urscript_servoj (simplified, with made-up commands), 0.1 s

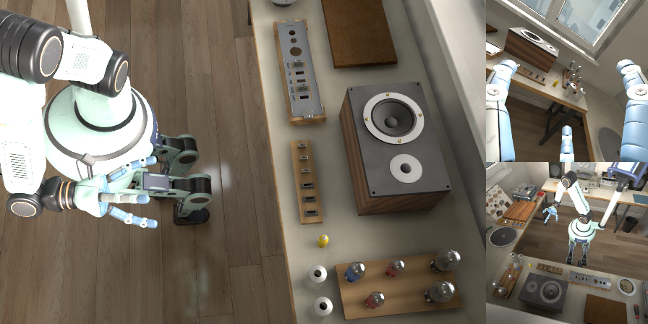R joints 115 29 133 74 101 -73, 58 -354 278, 99 -13 -8, -13 -99 3, 142, tips 0 -82 147, 71 41 147, -71 41 147. Torso joints 195. Base. Camera 218 -752 1202, 5 43 -90, 99 -16 -2
servoj([2.0148, 0.5079, 2.3232, 1.2997, 1.7642, -1.2790])
rq_move(0)
set_thumb([0.000, -0.082, 0.147])
set_index([0.071, 0.041, 0.147])
set_middle([-0.071, 0.041, 0.147])
set_torso([0.195])
set_base([0.000, 0.000, 0.0000])

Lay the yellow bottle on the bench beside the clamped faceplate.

servoj([2.0157, 0.5091, 2.3216, 1.2992, 1.7649, -1.2783])
set_base([0.048, 0.022, -0.0201])
